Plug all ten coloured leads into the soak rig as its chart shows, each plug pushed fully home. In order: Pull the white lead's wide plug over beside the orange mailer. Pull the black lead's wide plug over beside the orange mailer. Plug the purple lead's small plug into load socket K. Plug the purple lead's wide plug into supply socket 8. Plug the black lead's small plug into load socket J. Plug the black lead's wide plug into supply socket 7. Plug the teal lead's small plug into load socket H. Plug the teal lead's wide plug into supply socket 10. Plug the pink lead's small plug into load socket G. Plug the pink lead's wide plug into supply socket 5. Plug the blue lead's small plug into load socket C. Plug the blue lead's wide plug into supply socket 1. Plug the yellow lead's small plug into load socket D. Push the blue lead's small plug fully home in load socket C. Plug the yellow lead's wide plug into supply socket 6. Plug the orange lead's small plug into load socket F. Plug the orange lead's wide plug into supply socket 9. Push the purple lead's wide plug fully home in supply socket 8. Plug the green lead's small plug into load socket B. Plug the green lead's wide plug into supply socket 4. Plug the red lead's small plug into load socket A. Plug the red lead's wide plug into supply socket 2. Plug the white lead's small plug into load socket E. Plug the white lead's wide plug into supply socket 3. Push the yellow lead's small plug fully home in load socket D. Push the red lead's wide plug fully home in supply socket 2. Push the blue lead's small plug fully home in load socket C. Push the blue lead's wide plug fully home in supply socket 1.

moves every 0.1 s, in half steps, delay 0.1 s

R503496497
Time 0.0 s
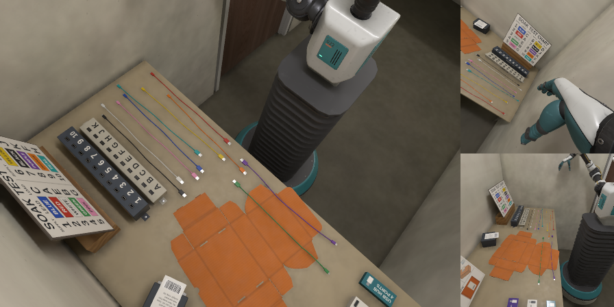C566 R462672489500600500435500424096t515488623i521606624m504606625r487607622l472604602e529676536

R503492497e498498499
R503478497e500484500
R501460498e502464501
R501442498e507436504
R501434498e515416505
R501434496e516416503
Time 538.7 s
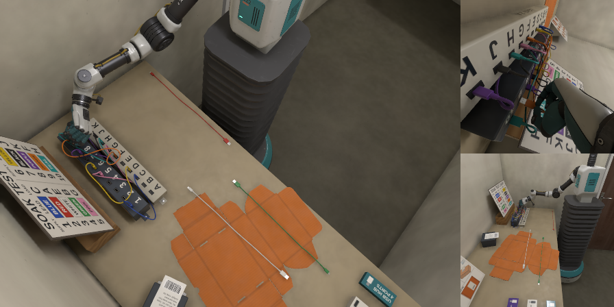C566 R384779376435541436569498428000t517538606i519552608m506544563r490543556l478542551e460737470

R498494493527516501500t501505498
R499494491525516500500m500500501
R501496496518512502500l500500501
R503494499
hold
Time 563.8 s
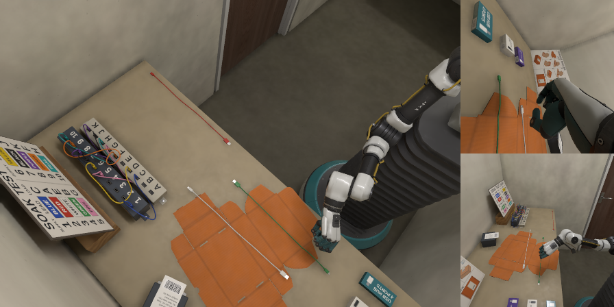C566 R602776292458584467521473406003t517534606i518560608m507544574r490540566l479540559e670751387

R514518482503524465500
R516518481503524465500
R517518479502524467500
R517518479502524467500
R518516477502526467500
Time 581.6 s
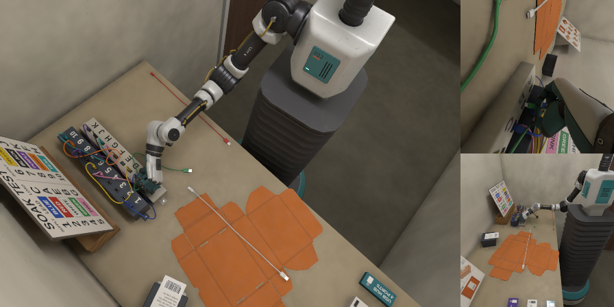C566 R448792340432552449561502421000t516539606i519552608m507545564r490543557l478542552e523749436

R509496505485496511500
R510496508485496511500
R508496507488496504500m500500501r500499501l500499500
R504500506490494494500m500499502l500499501
R500500506490490488500r500499502
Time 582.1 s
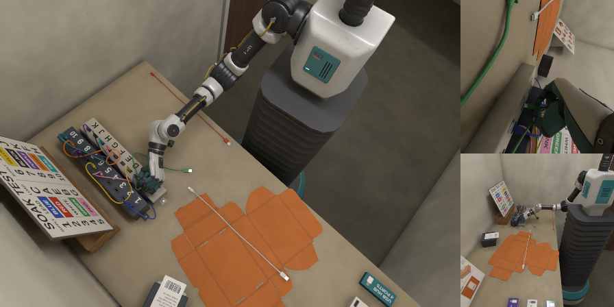C566 R450791341431544442563498422000t516539606i519552608m507545564r490542558l478541552e523749440

R500500504m499499502l501499502
R501500503498494495500m499500502r500500502
hold
Rm500500502
Rl500500501
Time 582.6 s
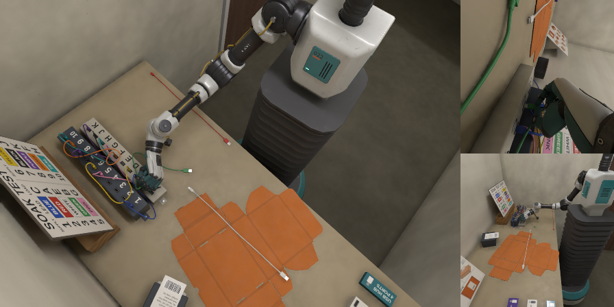C566 R450791341436545438566492426000t515539606i519552608m506544567r490542560l479540554e519747441

hold
hold
R500500504495504492500
R499500508491508486500
R500502511489508485500
R502502511491504490500
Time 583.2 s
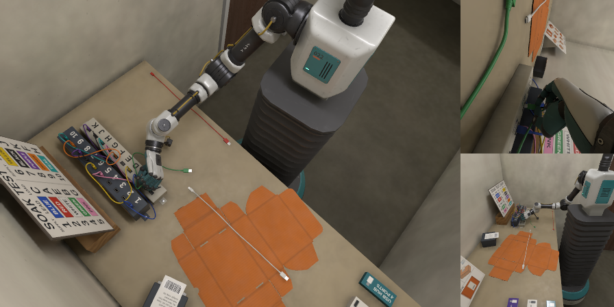C566 R449791341437546438564487425000t515539606i519552608m506543568r490542560l478540555e518747442

R503502508494500493500
hold
hold
Rt503506497i501494496m500501499r500500499l500501499
hold
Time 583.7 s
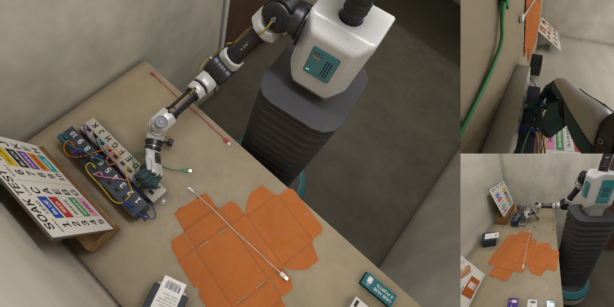C566 R449791342438546436562480425000t515539606i519552608m506543568r490542560l478540555e517746443

Rt503507497i501492496m500501498r500500498l500501498
Rt504508496i502492495m500500497r500501498
R503502503500502500500
R502504505500504500500t504509495i502491495m500500498r499501498l501500498
R503504508498504499500
R503506510496504500500
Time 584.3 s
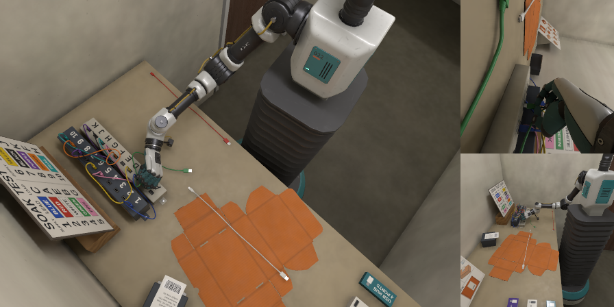C566 R449791342437545437562479424000t516539606i520552608m506544564r490543558l478541553e518746444

R503504508496504500500
R504506506m500501499r500500499l500501499
hold
R503506503502500501500
hold
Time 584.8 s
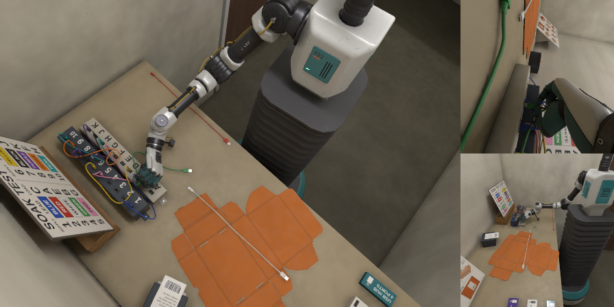C566 R449791343436543437560477423000t515539606i519552608m506545563r490543556l478542551e518747445

hold
hold
R506508502505510504500
R506510502508518507500
R509514504509516505500t503508496i502492496
